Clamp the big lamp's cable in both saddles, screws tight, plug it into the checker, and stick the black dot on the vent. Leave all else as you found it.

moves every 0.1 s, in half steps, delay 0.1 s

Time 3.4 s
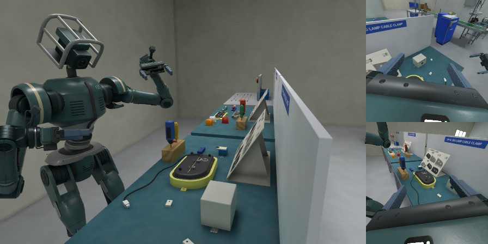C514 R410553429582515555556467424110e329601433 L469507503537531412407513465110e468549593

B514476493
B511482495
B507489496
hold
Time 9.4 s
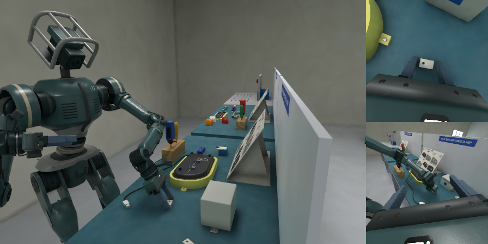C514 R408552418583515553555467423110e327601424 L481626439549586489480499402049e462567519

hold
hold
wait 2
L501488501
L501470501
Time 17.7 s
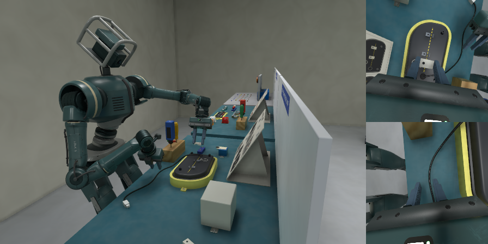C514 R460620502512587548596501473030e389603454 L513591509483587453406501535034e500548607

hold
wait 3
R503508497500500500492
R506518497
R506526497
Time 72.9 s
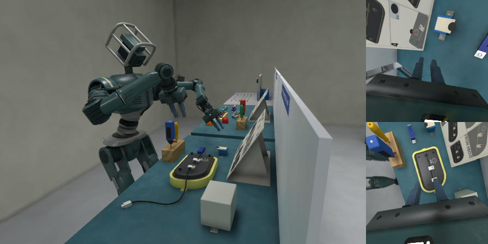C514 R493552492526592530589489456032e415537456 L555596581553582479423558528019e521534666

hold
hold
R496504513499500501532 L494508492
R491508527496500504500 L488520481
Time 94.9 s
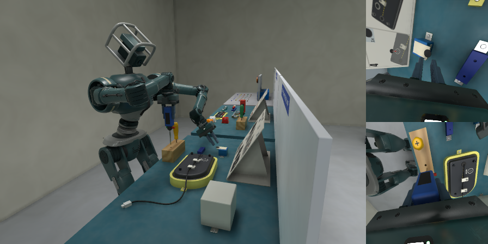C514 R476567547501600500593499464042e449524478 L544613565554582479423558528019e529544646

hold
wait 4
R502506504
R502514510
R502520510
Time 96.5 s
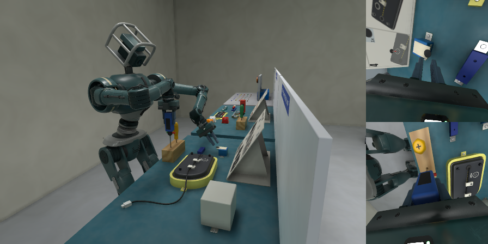C514 R477576550500600499593500464042e451529480 L544613565554582479423558528019e529544646

hold
R500508500
R500520500
R499534499
R499542499
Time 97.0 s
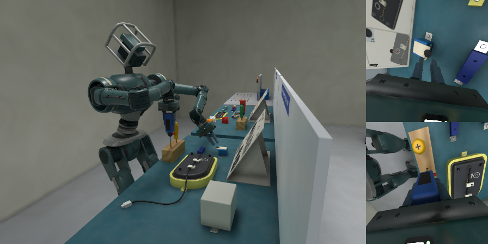C514 R477578550500600499593500464042e451530480 L544613565554582479423558528019e529544646

R499542501
R499534501
R500520500
R500512500
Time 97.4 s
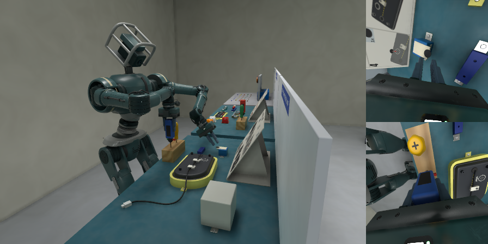C514 R477587550500600499593499464042e451535479 L544613565554582479423558528019e529544646

hold
hold
hold
R500500500500500500522
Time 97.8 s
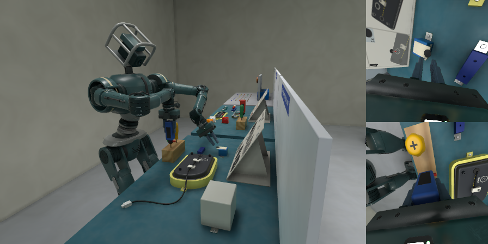C514 R477588550500600499593500464042e451536480 L544613565554582479423558528019e529544646

hold
hold
hold
hold
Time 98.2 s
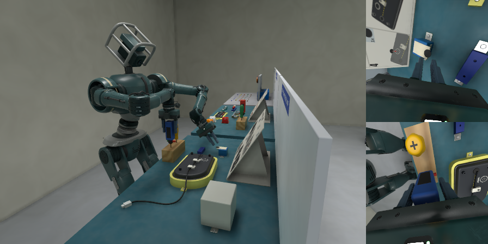C514 R477588550500600499593500464063e451536480 L544613565554582479423558528019e529544646

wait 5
R500492500
R500480500
R500456500
R500430500
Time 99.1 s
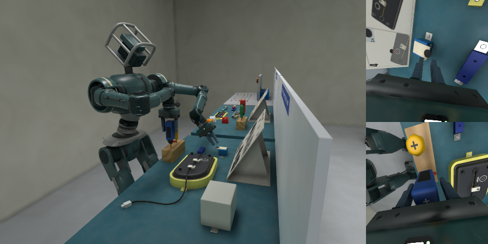C514 R477586550500600499593500464064e451533479 L544613565554582479423558528019e529544646

R501412499500500500470
R500406497500502500500
R498424490501508499500
R493458481503518500500
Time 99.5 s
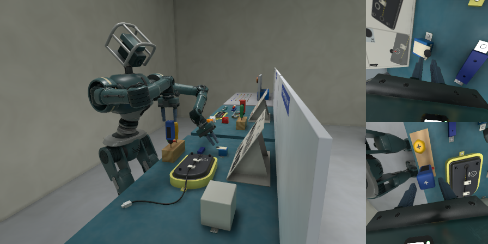C514 R477569549500600500593500464052e451525480 L544613565554582479423558528019e529544646

R491486471503524500500
R491496468503528500500
R490500469501528499500
R490500469501526499500
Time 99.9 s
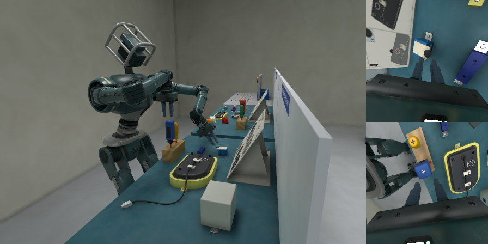C514 R475564544501600502586500449034e446523475 L544613565554582479423558528019e529544646

R490502469503526497500
R491506471503528497500
R491510471501530499500
R490516469500532497500
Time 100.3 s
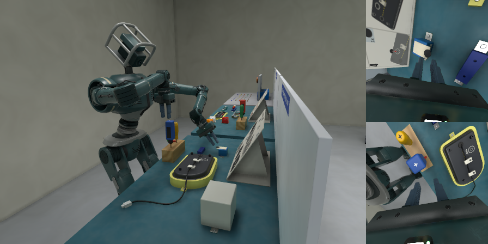C514 R473564537504600503573499431034e438524468 L544613565554582479423558528019e529544646

R490520464501534496500
R490522461501536496500
R488522460501538496500
R488522462501538496500
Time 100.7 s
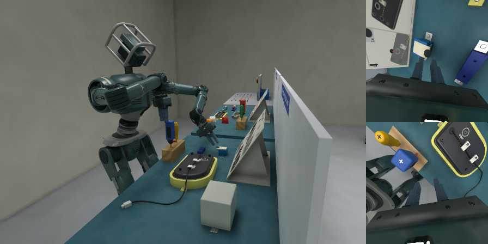C514 R471569529507600502553498415034e430527462 L544613565554582479423558528019e529544646

R488522462501538496500
R490522461501538496500
R490522461501538496500
R488522460501538496500
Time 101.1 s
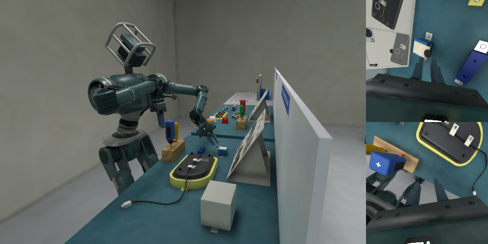C514 R468573521511599501527498404034e420530458 L544613565554582479423558528019e529544646

R488522460501538496500
R488520460501538496500
R490520461501536496500
R490522461501538496500e457502491
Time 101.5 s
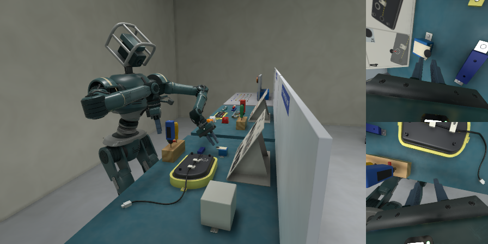C514 R466578512514599499499499400034e410532454 L544613565554582479423558528019e529544646

R488522460498538496500e457504491 Le501496496
R488520460498538496500e462508495
R487522461498538496500
R488524460498538496500
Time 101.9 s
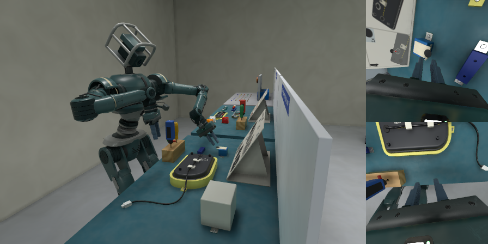C514 R463582505516599495475499403034e403533453 L544613565554582479423558528019e529543645

R488522460497538497500
R487522458497538497500
R487522458497538497500
R487520458496538496500
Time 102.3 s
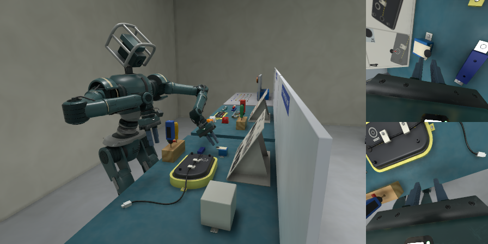C514 R461587496516598489448498414034e396535453 L544613565554582479423558528019e529544645

R487520458496538496500
R487522461497538497500
R487522461497538497500
R487522458494538497500
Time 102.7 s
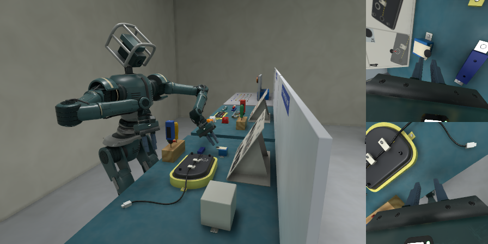C514 R457592486514597481424498435034e388538453 L544613565554582479423558528019e529544645

R487522458494538497500
R485522460497538497500e482498502
R485522460497538497500
R487520458496538496500
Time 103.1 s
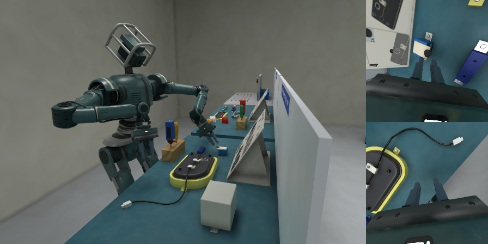C514 R455596479510596476411498455034e385538453 L544613565554582479423558528019e529544645

R485522460496538496500
R485520460496538499500
R485520460496538502500
R484522461496538502500
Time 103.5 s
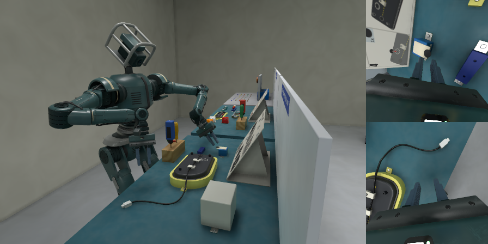C514 R451601469503595470401499486034e382539454 L544613565554582479423558528019e529543645

R484522461494538500500
R484522461494538500500
R484522461496538502500
R484520461496538502500
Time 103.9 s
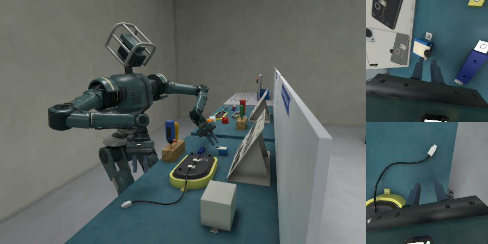C514 R448606460494594467401498514034e381541454 L544613565554582479423558528019e529543645

R484520461496538502500
R485522462496538502500
R489518471496528502500
R495508485497514500500
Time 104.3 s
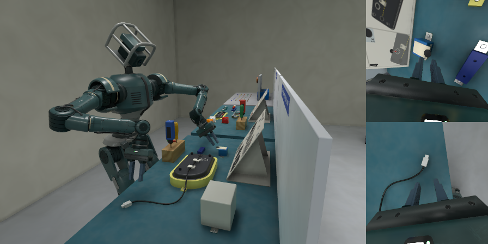C514 R445610453485593468407498538034e382542454 L544613565554582479423558528019e529543645

hold
hold
hold
R492508485499514501500
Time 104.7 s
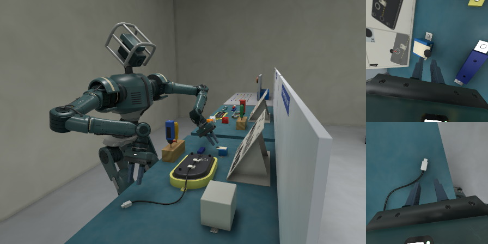C514 R444611451483593468410498544034e382543454 L544613565554582479423558528019e529543645

R487518469496530502500
R485524462496538502500e511504499
R485522462496538502500e511504499
R484520464496536502500e508504500
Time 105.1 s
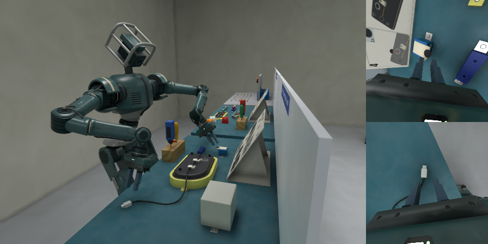C514 R441615445475592470421499562034e383543454 L544613565554582479423558528019e529543645

R484518470496532502500
R490512478497524500500
R494508486497516500500
hold
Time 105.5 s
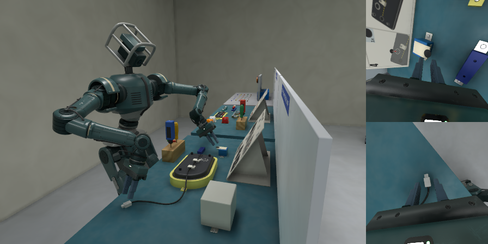C514 R439618439469591474436500577034e384544454 L544613565554582479423558528019e529543645

R500502497
hold
R500500500
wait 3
R500510500
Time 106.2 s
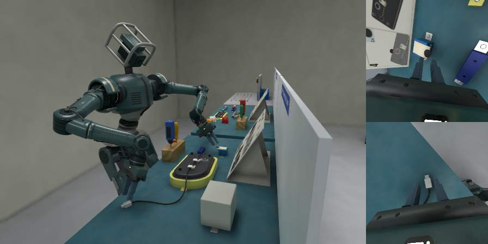C514 R438618439468591474437500578034e385545454 L544613565554582479423558528019e529543645

R499522501
R499532501
R500534500
R500530500
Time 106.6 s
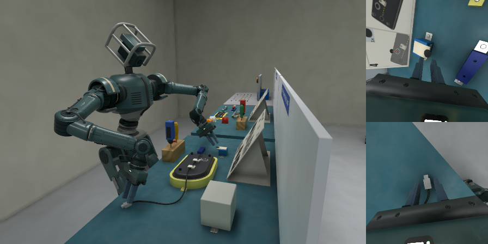C514 R438623439468591474437500578034e385546454 L544613565554582479423558528019e529543645

R500520500
R500510500
hold
hold
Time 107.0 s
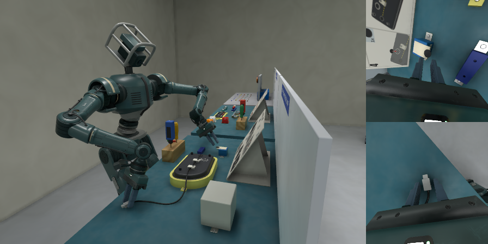C514 R438627439468591474437500578034e387548454 L544613565554582479423558528019e529543645

R500500500500502500466
hold
hold
hold
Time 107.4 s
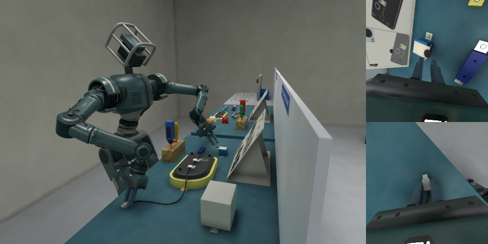C514 R438627439468591474438500578017e387548454 L544613565554582479423558528019e529543645

hold
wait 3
R500486500
R503472500500498500500
R511464497500490500500
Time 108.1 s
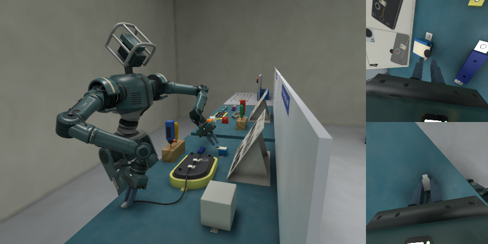C514 R438626439468591474438500578016e386548454 L544613565554582479423558528019e529543645

R518464495500480500500
R528476493500470500500
R534490493500464500500
R536498493500462500500
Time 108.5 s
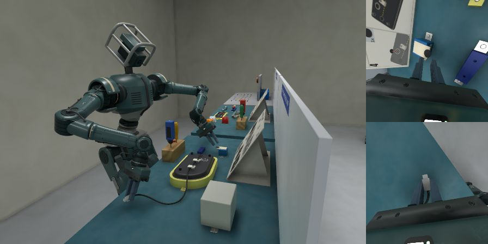C514 R442619438471591470428500569016e386546454 L544613565554582479423558528019e529543645

R536500493500462500500
R536500493500462500500
R539500492501462499500
R539498492501462499500e510492498
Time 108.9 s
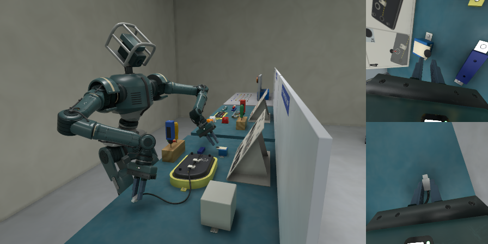C514 R450619436482591463410500544016e389546454 L544613565554582479423558528019e529543645

R538498494500462500500
R538498494499462499500
R538498494499460499500
R538498494500460500500
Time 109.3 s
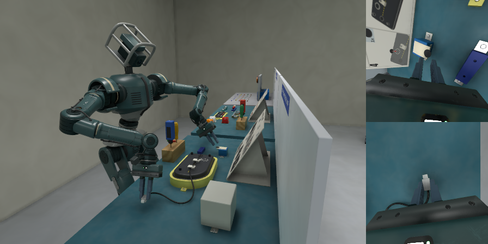C514 R458619435491591460402500520016e391545454 L544613565554582479423558528019e529543645

R537498495500462500500
R539498495501462499500
R538498494500462500500
R537500495500462500500
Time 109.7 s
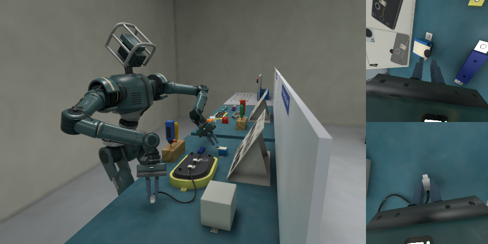C514 R467618434505591459401500488016e393545454 L544613565554582479423558528019e529543645

R537500495500462500500
R538498497500462500500
R538498497500462500500
R537498498501462499500e511494499
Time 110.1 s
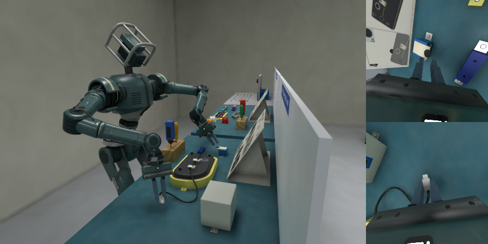C514 R475618433516591462408499461017e395545454 L544613565554582479423558528019e529543645

R537498495501462499500e511492499
R537498495500462500500
R537498498500462500500
R537498498500462500500
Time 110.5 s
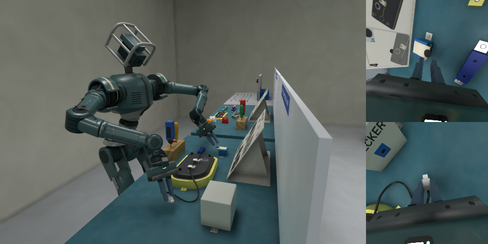C514 R483618432525591468422500437017e398544454 L544613565554582479423558528019e529543645

R537498498499462499500
R537498498499462499500
R537498498500462500500
R532498497500464500500
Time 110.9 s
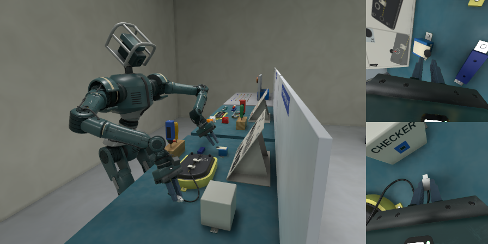C514 R490617431533591476443499418017e402544454 L544613565554582479423558528019e529543645

R531498498500466500500
R523498499500476500500
R514500499500484500500
R506500500
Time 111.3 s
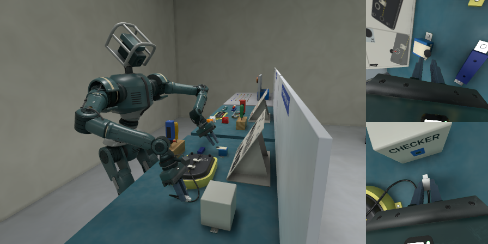C514 R496617431537591483460500408017e405545455 L544613565554582479423558528019e529543645

hold
hold
hold
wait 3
R510500495
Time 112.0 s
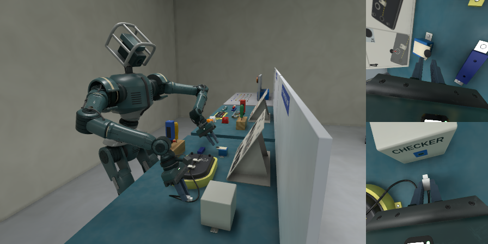C514 R496617431538591485463500407017e405545455 L544613565554582479423558528019e529543645

R522500490
R533500487
R538500485499500499500
R533500487
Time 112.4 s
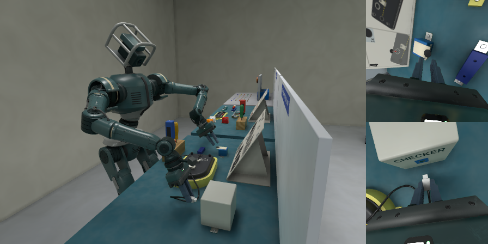C514 R501617429538591485463500407017e410546456 L544613565554582479423558528019e529543645

R528500490
R521500492
R514500494
R510500495
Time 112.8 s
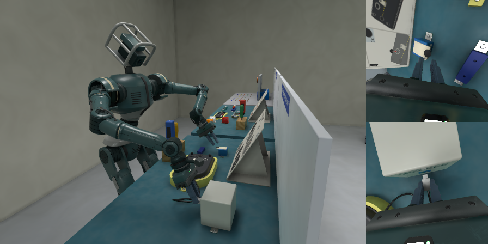C514 R507617427538591484463499407017e417547459 L544613565554582479423558528019e529543645

R510500495
R511500497499500499500
R510498495
R513496495
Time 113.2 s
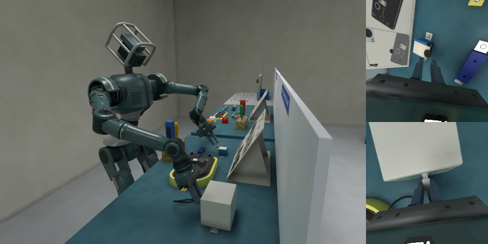C514 R508617426538591484463499407017e419548459 L544613565554582479423558528019e529543645

R517496494498500496500
R521496492
R519496491
R522496490
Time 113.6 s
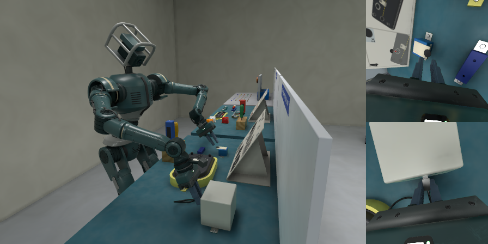C514 R509617426537591485463499407016e421548460 L543613565554582479423558528019e529543645

R522496490 L501502499
R524494489497500492500
R525494490
R524494489
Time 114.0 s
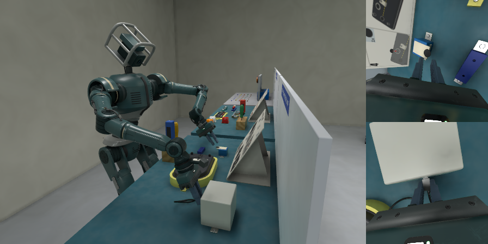C514 R510617426537592485464500407016e422548461 L543613565554582479423558528019e529543645

hold
R522494490
hold
hold
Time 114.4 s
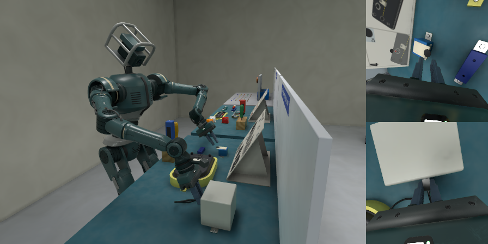C514 R510617426538591485464500407016e422548461 L543613565554582479423558528019e529543645

hold
R514496494
R508496497497502494500
R501498499499502499500
R496498502
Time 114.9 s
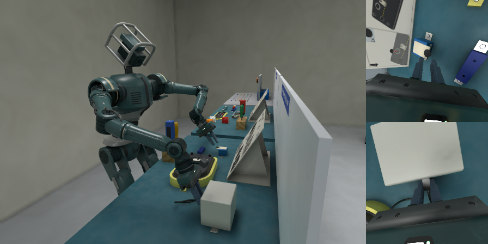C514 R510617425538591484463499407016e422548460 L544613565554582479423558528019e529543645

R496498502
R496498502
hold
hold
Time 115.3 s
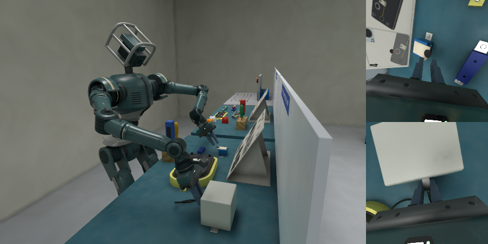C514 R510617426539591484463499407016e421548460 L544613565554582479423557528019e529543645

R497498500500500500519
hold
R500498500
hold
hold
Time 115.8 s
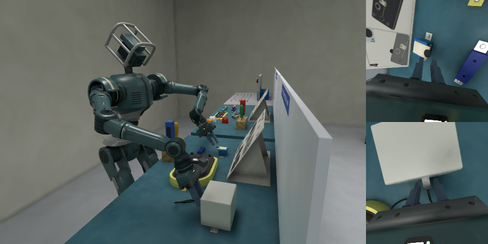C514 R510617425539591484463499407035e421548460 L544613565554582479423558528019e529543645

hold
L500504494499500499500
L498510490498500496500
L498514485498500493500
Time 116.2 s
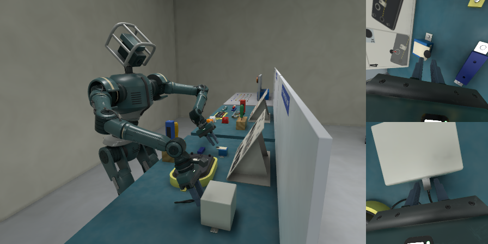C514 R510617426539591484463499407035e421548460 L543614564555581479424559528019e529544644

L499516483498500493500
L503514484
L508510488
L510506492499500499500
